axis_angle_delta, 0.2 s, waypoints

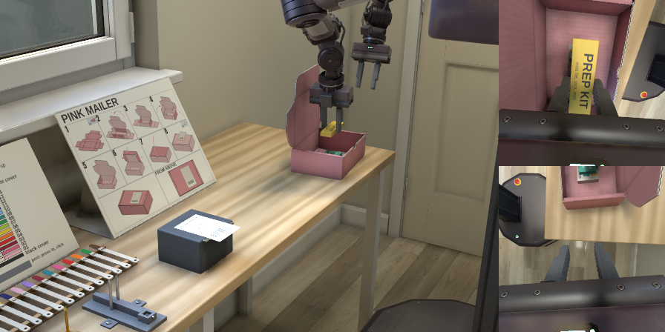R 403 -232 184, -5 42 -91, 99 12 0, 34. L 402 7 116, 2 -16 -99, -99 -11 0, 31. Base. Camera -362 1713 713, 48 -80 -36, -85 -52 1

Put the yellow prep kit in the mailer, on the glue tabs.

right position: 0.0 0.0 0.0; rotation: -0.93 0.37 -0.04 0.1
left position: 0.0 0.1 -3.6; rotation: 0.79 0.58 0.20 0.2; gripper: 2.6
base: 0.0 0.0 0.0
